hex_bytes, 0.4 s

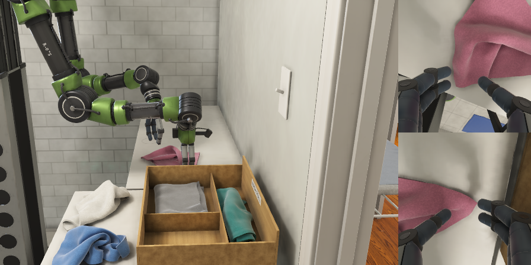R -37 553 1279, -1 100 3, 18 3 -98, 39, tips 0 -29 146, 12 28 147, -12 28 147. L -157 522 1456, 2 100 -3, 46 -4 -89, 39, tips 0 29 145, 12 -28 147, -12 -28 147. Base. Camera 602, 0 32 95, 100 -1 0

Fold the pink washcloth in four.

7FE8147BC8027FC7C1B06800800800800800800800800800A838237C08007E0B5DB00800800800800800800800800800800800800
